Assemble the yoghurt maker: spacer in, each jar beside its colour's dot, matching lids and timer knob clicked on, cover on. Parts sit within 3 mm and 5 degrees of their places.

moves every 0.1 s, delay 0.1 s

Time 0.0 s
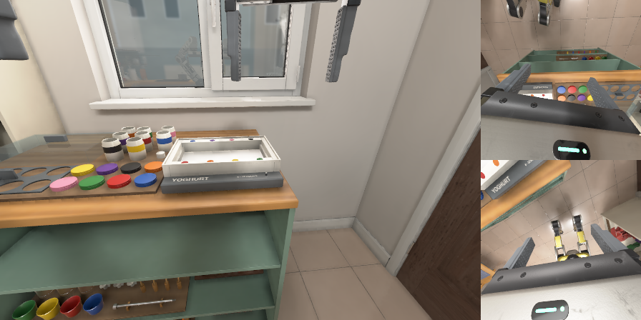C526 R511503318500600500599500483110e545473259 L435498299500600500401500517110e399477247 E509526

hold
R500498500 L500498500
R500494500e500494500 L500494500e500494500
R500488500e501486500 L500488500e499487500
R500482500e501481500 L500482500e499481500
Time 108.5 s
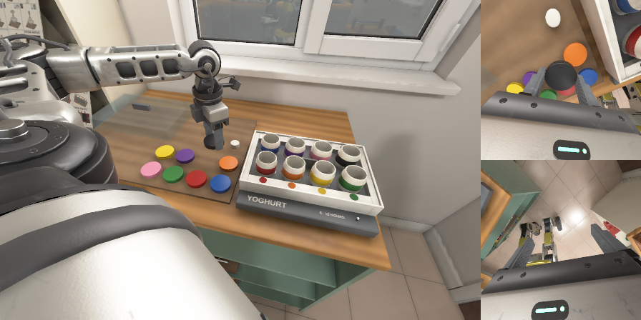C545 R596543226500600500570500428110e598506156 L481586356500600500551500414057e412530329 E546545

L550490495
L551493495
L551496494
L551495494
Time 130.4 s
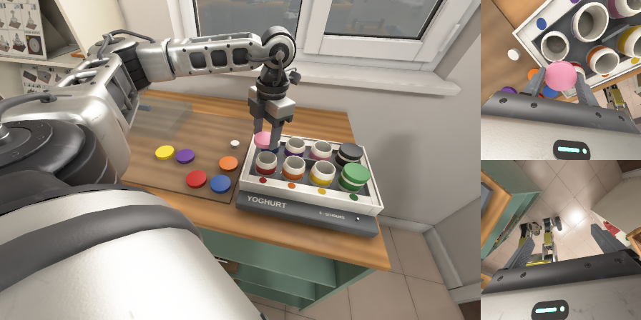C545 R596543226500600500570500428110e598506156 L520580349499600500551500414057e449532346 E546545

L554492502e553495504
L553493502
L551494502
L547495501
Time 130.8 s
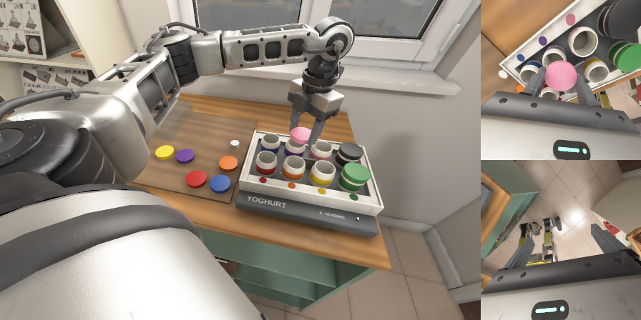C545 R596543226500600500570500428110e598506156 L544577350499600499551500414057e473530346 E546545

L536504501
L523513501
L510516502
L503514501
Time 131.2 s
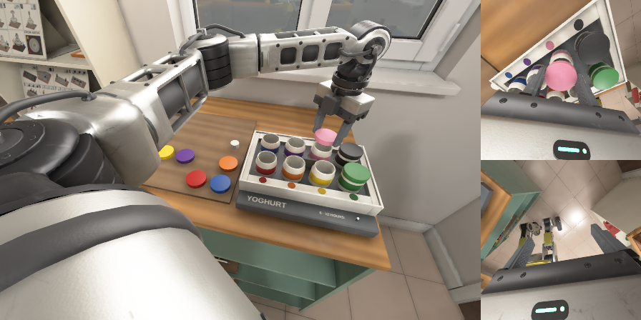C545 R596543226500600500570500428110e598506156 L555580350500600500551500414057e484531344 E546545

L500508500
hold
L499500501
hold
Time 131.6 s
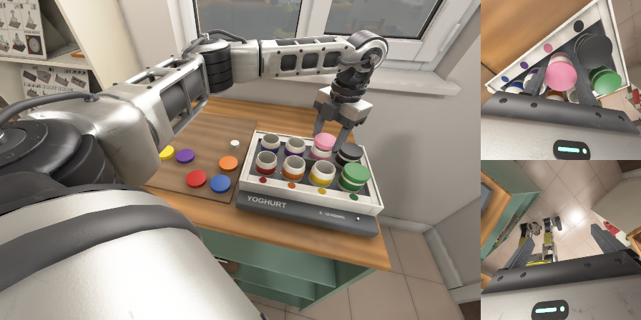C545 R596543226500600500570500428110e598506156 L555583350500600500551500414057e483532344 E546545

hold
L500500500
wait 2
L500505500
L500510500
L500513500
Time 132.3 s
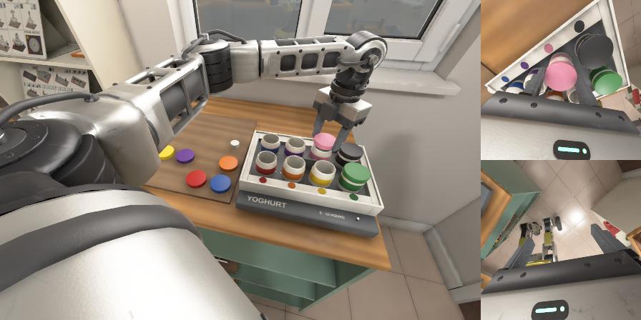C545 R596543226500600500570500428110e598506156 L555583350500600500551500414057e483532344 E546545

L500514500
L500514500
L500513500
L500513500
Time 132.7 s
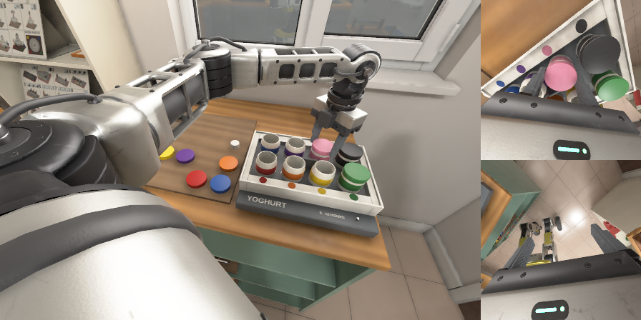C545 R596543226500600500570500428110e598506157 L555588350500600500551500414057e484535344 E546545

hold
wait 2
L500505500
L500499500
L500498500
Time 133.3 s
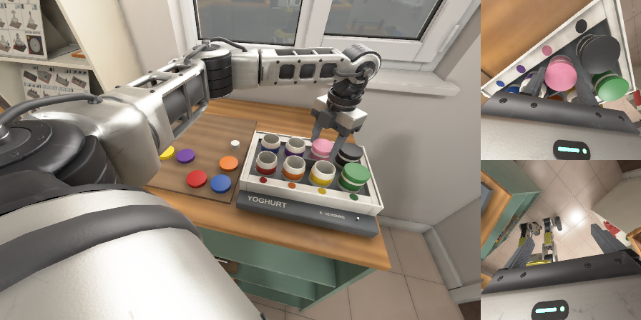C545 R596543226500600500570500428110e598506156 L555588350500600500551500414057e484534344 E546545

hold
hold
L500498500
hold
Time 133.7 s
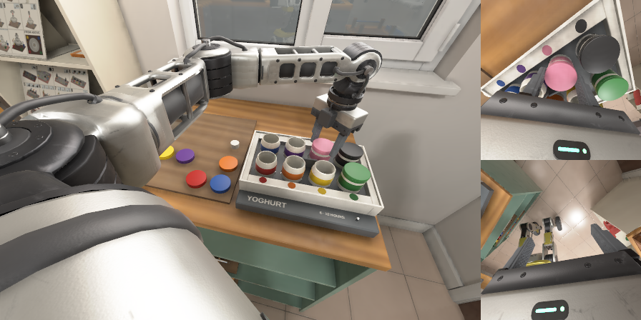C545 R596543226500600500570500428110e598506156 L555587350500600500551500414057e483534344 E546545

hold
hold
L500501500
L500503500500500500510
L500503500500500500509
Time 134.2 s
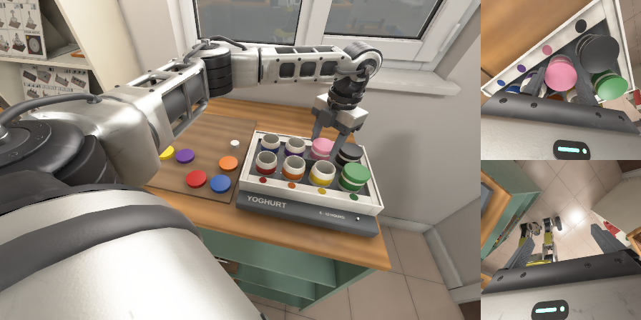C545 R596543226500600500570500428110e598506156 L555587350500600500551500414057e483534344 E546545

hold
hold
L500499500
L500493500
L499486500
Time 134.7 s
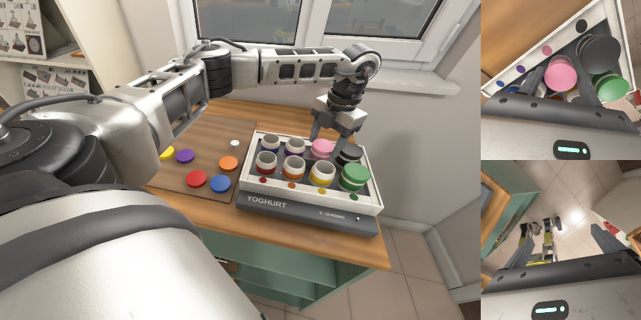C545 R596543226500600500570500428110e598506156 L555587350500600500551500414066e483534344 E546545

L493479501
L484477502
L471486504
L459498506500500500504
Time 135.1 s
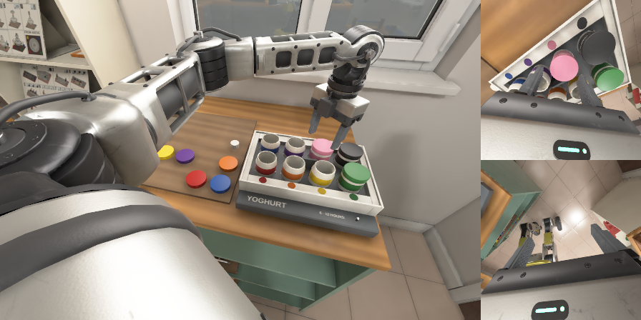C545 R596543226500600500570500428110e598506156 L552579350500600500551500414066e480531345 E546545

L451504507
L448506506
L448507506
L448506507
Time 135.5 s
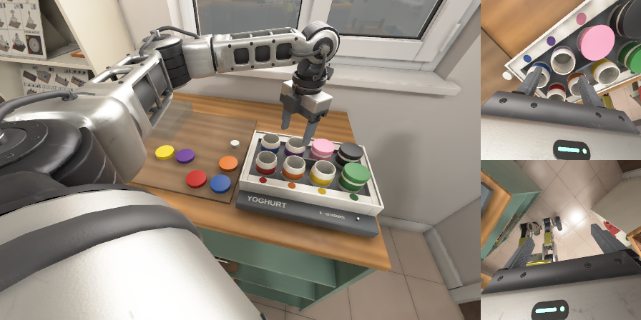C545 R596543226500600500570500428110e598506156 L529580353501600501551500414070e454532347 E546545

L448506508
L448506507
L449506507
L449506507
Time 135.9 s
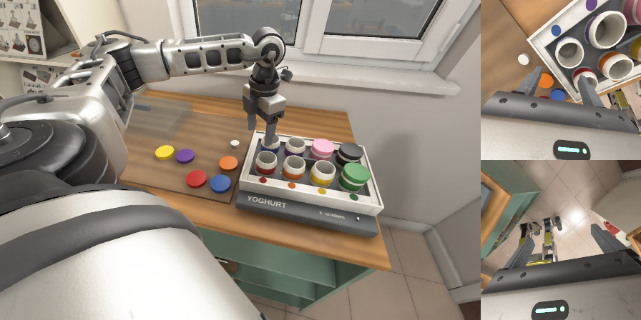C545 R596543226500600500570500428110e598506156 L505583357501600500551500414070e432532341 E546545

L448506507
L448506507
L448507507
L449506507
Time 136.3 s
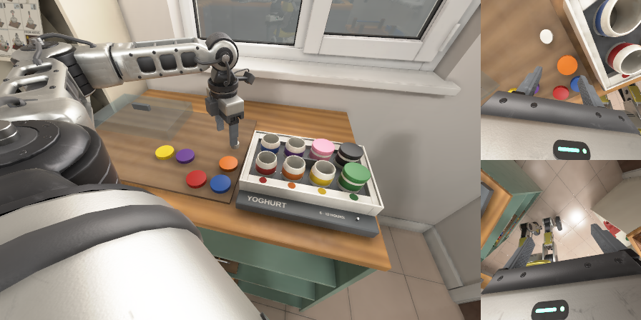C545 R596543226500600500570500428110e598506156 L483586360500600500551500414070e414531331 E546545

L448506507
L448506508
L448506508e476497472
L449506507e480501474
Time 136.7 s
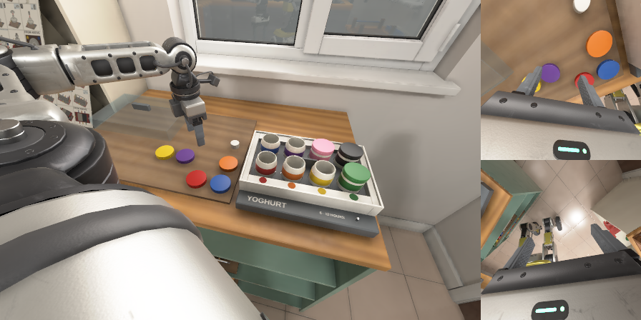C545 R596543226500600500570500428110e598506156 L459588363500600500551500414070e401528318 E546545

L451508507e484498476
L455512506e487496479
L467520504
L481526502
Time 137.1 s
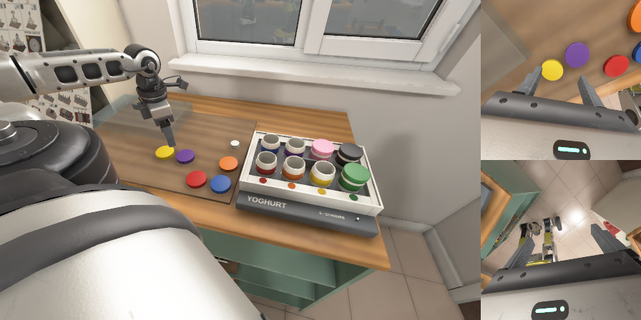C545 R596543226500600500570500428110e598506156 L439593366500600500551500414070e396527309 E546545

L491522501
L497514501
L500507500
hold
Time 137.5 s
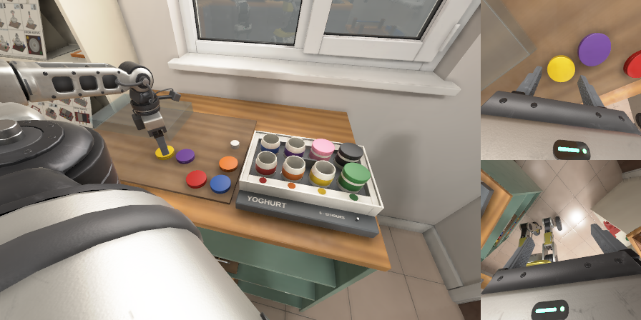C545 R596543226500600500570500428110e598506156 L435601367500600500551500414070e396527309 E546545

hold
hold
hold
L500503501
L501508501
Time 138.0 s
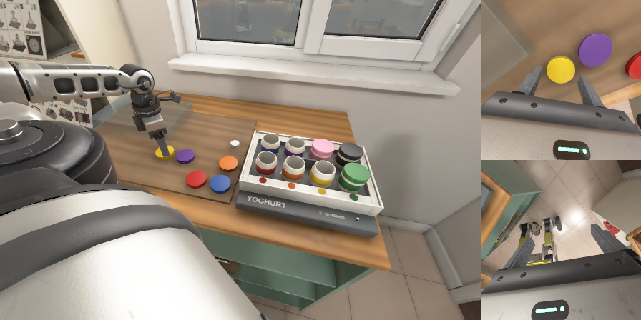C545 R596543226500600500570500428110e598506156 L435602367500600500551500414070e396527310 E546545

L501512500
L500513500
L500510500
L500506500
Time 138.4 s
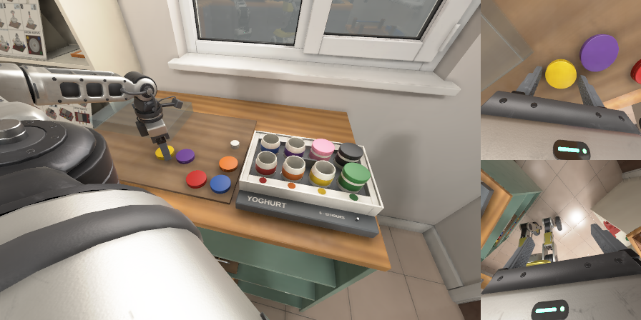C545 R596543226500600500570500428110e598506156 L436607367500600500551500414070e397527311 E546545

L500503500
hold
hold
L500500500500500500476
hold
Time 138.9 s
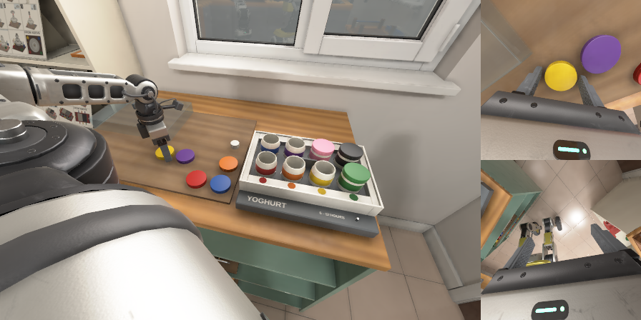C545 R596543226500600500570500428110e598506156 L436608367500600500551500414070e397527311 E546545

hold
hold
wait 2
L500493500
L501484500
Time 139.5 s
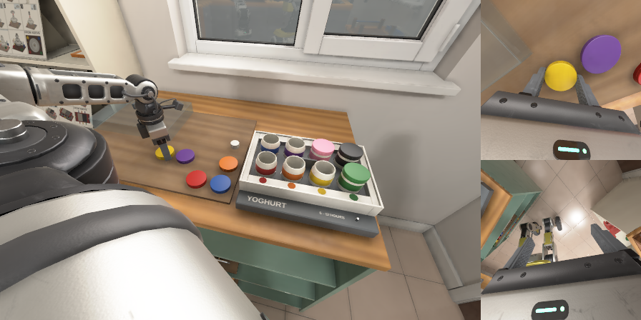C545 R596543226500600500570500428110e598506156 L436608367500600500551500414057e397527311 E546545

L505472498e497503495
L512464496
L525466492
L538474488
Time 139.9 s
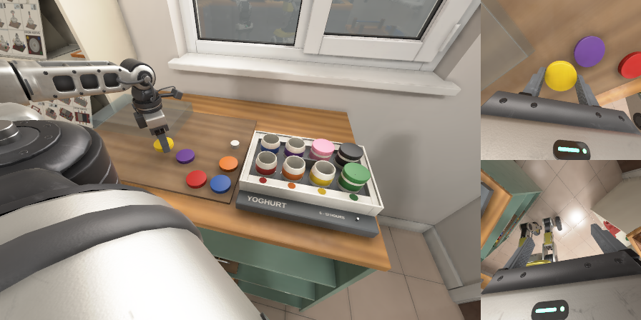C545 R596543226500600500570500428110e598506156 L440595365500600501551501414057e396528310 E546545

L546483486
L549490485499500500500
L550493484
L551494484
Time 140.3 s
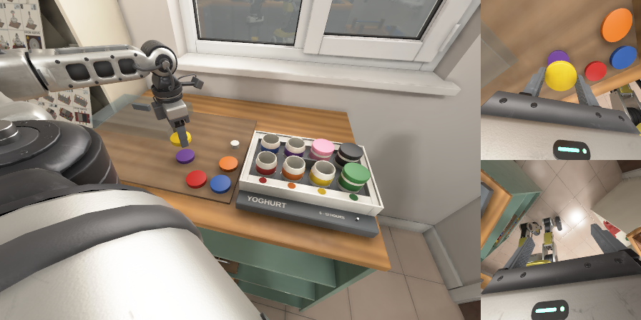C545 R596543226500600500570500428110e598506156 L460588359500600500551500414057e402528319 E546545

L550494484
L550493485
L550493485
L550493484
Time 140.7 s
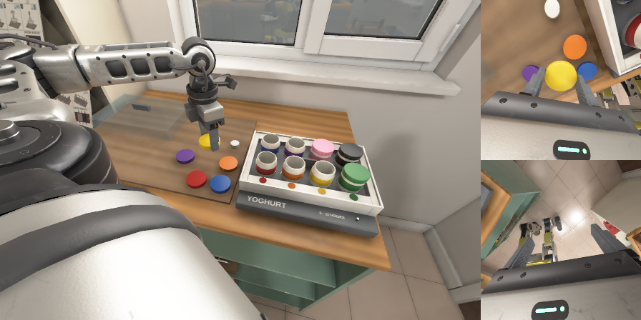C545 R596543226500600500570500428110e598506156 L482585352500600500551500414057e416531332 E546545

L550493484
L550492485e546500525
L550493485e548497521
L550493485
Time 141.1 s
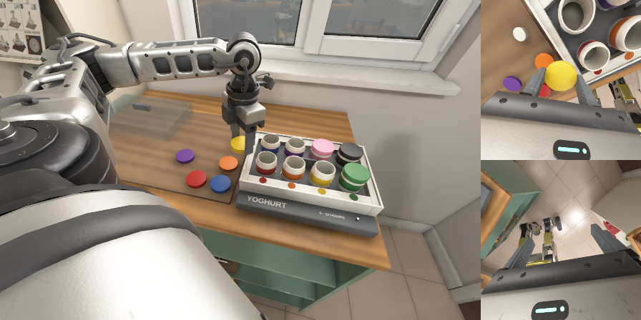C545 R596543226500600500570500428110e598506156 L504581345500600500551500414057e436531343 E546545

L550493484
L550493484
L550493485
L550493485
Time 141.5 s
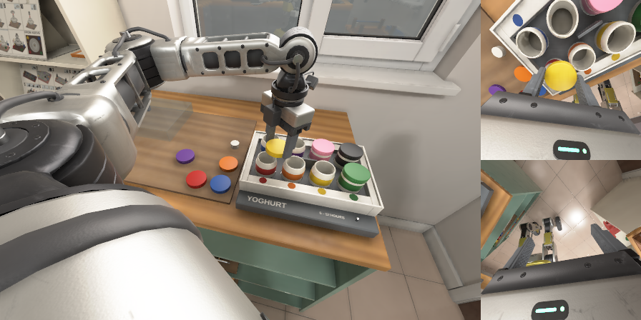C545 R596543226500600500570500428110e598506156 L527579338499600499551500414057e459531347 E546545

L547493485
L543495487
L532504490
L520514493
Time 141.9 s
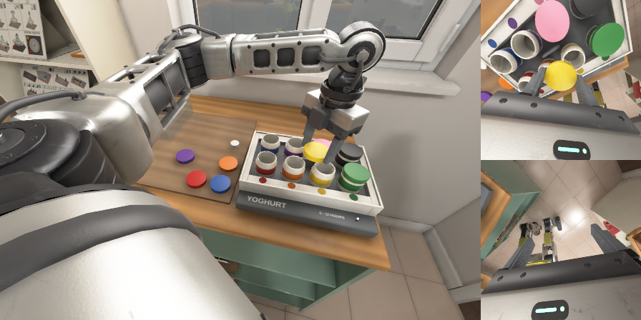C545 R596543226500600500570500428110e598506156 L547576332500600500551500414057e478531345 E546545

L509516497
L503513500
L500507500
hold
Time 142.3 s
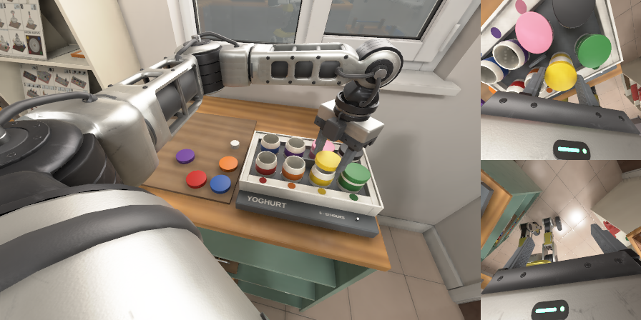C545 R596543226500600500570500428110e598506156 L550582331500600500551500414057e480533345 E546545

hold
L500500500
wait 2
L500505500
L500511500
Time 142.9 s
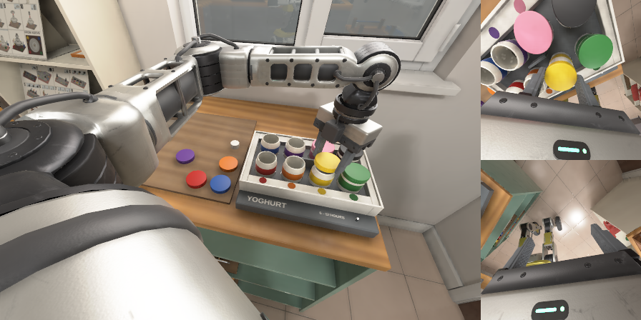C545 R596543226500600500570500428110e598506156 L550583331500600500551500414057e480534345 E546545

L500514500
L500514500
L500513500
L500513500
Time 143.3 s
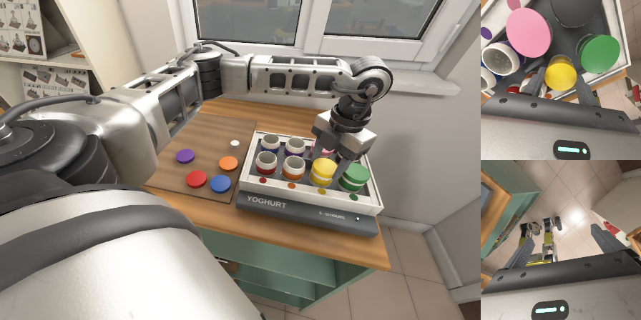C545 R596543226500600500570500428110e598506156 L551588331500600500551500414057e480536345 E546545

L500514500
hold
hold
L500506500e501498500
L500499500
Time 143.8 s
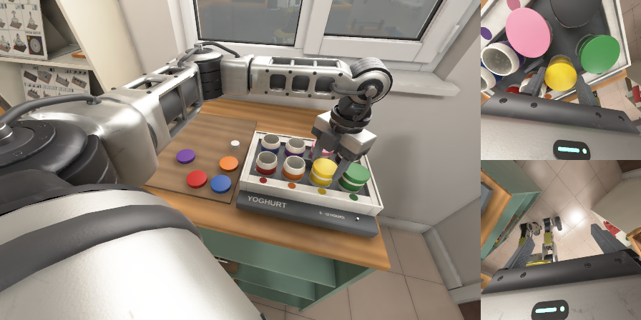C545 R596543226500600500570500428110e598506156 L551588331500600500551500414057e480535345 E546545

L500498500
hold
hold
hold
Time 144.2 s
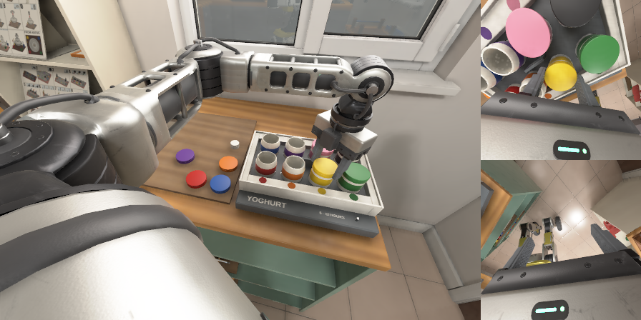C545 R596543226500600500570500428110e598506156 L550587330500600500551500414057e480535345 E546545

hold
L500500500
L500502500500500500510
L500502500500500500509
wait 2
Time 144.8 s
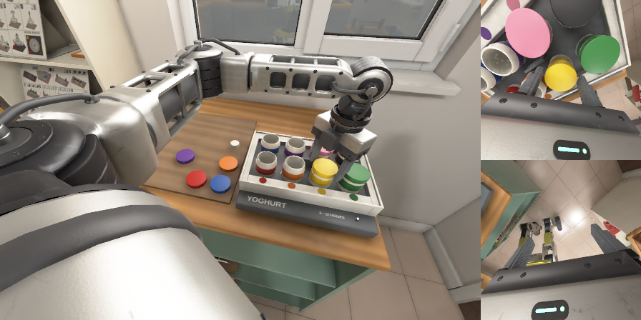C545 R596543226500600500570500428110e598506156 L550588331500600500551500414066e480535345 E546545

L499499500
L499494500
L499487500
L495480502
L488477505
